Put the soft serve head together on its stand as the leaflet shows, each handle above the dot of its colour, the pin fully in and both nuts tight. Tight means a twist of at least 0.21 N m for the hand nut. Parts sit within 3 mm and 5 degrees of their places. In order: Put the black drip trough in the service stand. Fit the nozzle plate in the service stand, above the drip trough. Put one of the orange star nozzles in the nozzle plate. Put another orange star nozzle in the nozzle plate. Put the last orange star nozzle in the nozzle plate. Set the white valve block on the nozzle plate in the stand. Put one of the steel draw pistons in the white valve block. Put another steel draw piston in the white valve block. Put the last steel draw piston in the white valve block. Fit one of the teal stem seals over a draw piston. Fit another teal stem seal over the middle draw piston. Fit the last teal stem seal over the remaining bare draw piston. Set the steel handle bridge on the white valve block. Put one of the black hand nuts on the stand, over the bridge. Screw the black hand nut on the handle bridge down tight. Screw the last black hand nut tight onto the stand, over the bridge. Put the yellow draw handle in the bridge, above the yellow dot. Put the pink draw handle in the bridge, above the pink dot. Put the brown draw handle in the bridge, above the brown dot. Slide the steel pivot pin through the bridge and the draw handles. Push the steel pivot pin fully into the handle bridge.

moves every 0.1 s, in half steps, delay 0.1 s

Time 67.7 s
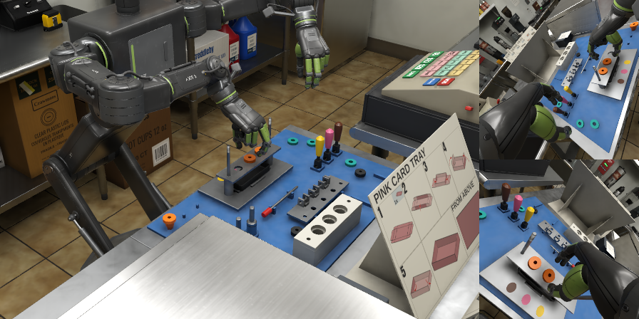C533 R505691568501600501588500453046t515516624i523577625m507577625r490540565l479539559e437633518 L545668619499600500471500596055t515488625i524418625m506418625r490460566l479461560e528642714

R453424458500498500500
R439444446500496500500
R432466435
R426482431500498500500
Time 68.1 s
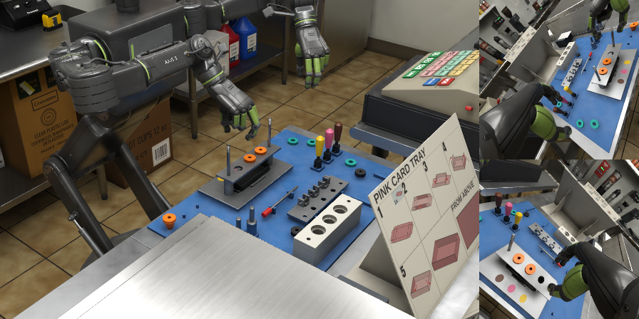C533 R496675560501600500590499455046t515516624i523577625m507577625r490540566l479539560e422626512 L545668619499600500471500596055t515488625i524418625m506418625r490460566l479461560e528641714

R424496429501496502500e388514476
R426506429e381518482
R426514431500496500500
R427524433
